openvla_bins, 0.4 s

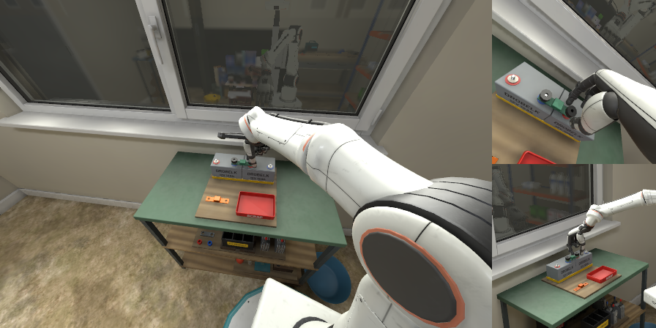R 26 -17 755, 0 73 68, 12 -68 73, 10, tips 6 45 176, 37 89 178, 9 63 113, -14 57 101, -30 55 90. Camera 644, 0 -73 -69

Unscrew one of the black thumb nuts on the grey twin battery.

127 128 128 128 128 128 7 136 137 126 122 119 126 128 128 128 128 128 128 128 128 128
